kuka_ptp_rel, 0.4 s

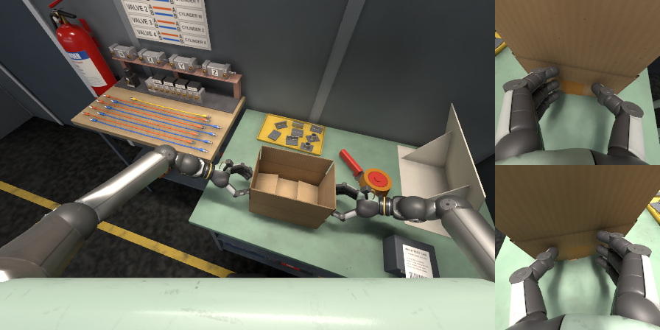R joints -13 50 4 91 -65 21 98, 427 -305 85, 34 80 -49, 93 -36 5, 59, tips 0 -40 145, 23 37 146, 0 37 146, -23 38 146. L joints 35 32 -53 79 -57 15 106, 499 -1 86, -4 -87 -48, -100 7 -4, 50, tips 0 31 143, 23 -36 146, 0 -37 146, -23 -37 146. Torso joints 834. Base. Head 0 55. Camera 126 -1 749, 57 0 -82, 0 -100 0

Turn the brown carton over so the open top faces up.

R: PTP_REL {A1 0.31, A2 0.88, A3 -0.75, A4 -3.74, A5 -0.34, A6 2.23, A7 -2.60}
R: GRIP(58.9)
L: PTP_REL {A1 0.23, A2 0.61, A3 -0.38, A4 -2.82, A5 -0.51, A6 2.20, A7 -2.47}
L: GRIP(57.3)
